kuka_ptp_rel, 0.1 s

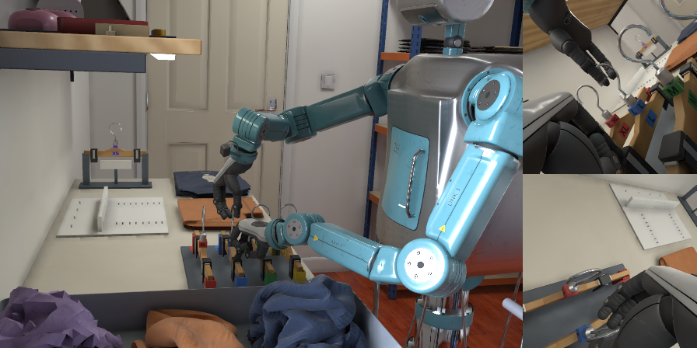R joints 64 37 -69 104 49 -107 115, 469 -196 164, -15 25 -96, 51 -81 -29, 23, tips 15 28 124, 23 66 125, 6 66 125. L joints 25 9 -55 90 10 -28 13, 456 -110 85, 34 -38 -86, -57 64 -51, 0, tips 21 -45 80, 17 -51 125, 6 -43 75. Torso joints 376. Base. Camera 600 1128 548, -15 -97 -21, -99 14 4

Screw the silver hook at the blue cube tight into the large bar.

R: PTP_REL {A1 1.04, A2 1.30, A3 -1.52, A4 0.95, A5 0.34, A6 3.33, A7 -7.12}
R: GRIP(25.1)
R: SET_thumb({thumb_x 0.5, thumb_y -1.0, thumb_z -0.7})
R: SET_middle({middle_x 0.2, middle_y 1.0, middle_z -0.1})
L: PTP_REL {A1 -0.02, A2 -0.01, A3 -0.03, A4 -0.22, A5 0.02, A6 0.21, A7 -0.01}
SET_torso({t1 1.0})
